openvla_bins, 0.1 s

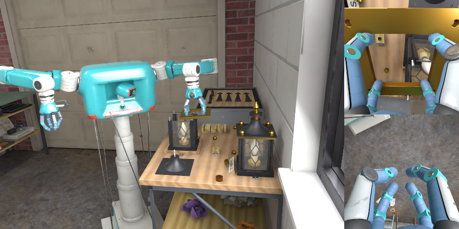R -574 62 1316, 6 95 30, -72 25 -65, 22, tips 0 -18 123, 18 0 124, 0 18 124, -17 0 123. L 118 -15 1386, 12 95 28, -80 26 -54, 102, tips 0 57 124, 57 0 124, 0 -57 124, -57 0 124. Base. Camera 645, -6 -95 -30

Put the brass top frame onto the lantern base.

128 128 128 128 128 128 45 128 128 128 128 128 128 128 128 128 128 128 128 121 125 139 128 130 130 255 128 128 128 128 128 128 128 128 128 128 128 128 128 128 128
